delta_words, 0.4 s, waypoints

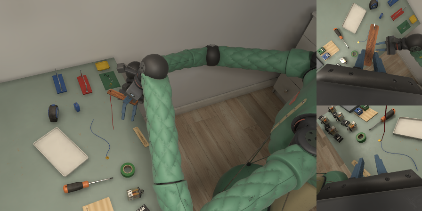R -51 1066 776, -11 66 -74, -99 0 15, 32. L -40 820 687, -37 91 18, 45 1 90, 24. Camera 1988, 6 78 62, 100 -8 0

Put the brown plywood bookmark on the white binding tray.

R right 9 up 32 away 65 tipaway 17 tipright 3 open 25 L left 64 down 5 near 5 tipaway 1 tipleft 1 close 6
